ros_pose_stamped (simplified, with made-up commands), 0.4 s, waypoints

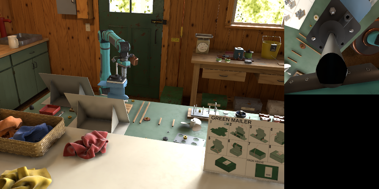R 533 337 284, 1 0 -100, -60 -80 0, 17. Base. Camera 2325 879 967, -89 -19 -41, -22 97 2
pose: {position: {x: 0.5332, y: 0.3367, z: 0.2835}, orientation: {x: -0.949, y: 0.316, z: -0.003, w: 0.001}}
gripper: {position: 0.0174}
base: {forward: 0.0000, left: 0.0000, turn_left: 0.000}

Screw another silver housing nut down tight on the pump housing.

pose: {position: {x: 0.5322, y: 0.3338, z: 0.2831}, orientation: {x: -1.000, y: -0.030, z: -0.002, w: 0.002}}
base: {forward: 0.0001, left: -0.0001, turn_left: 0.000}
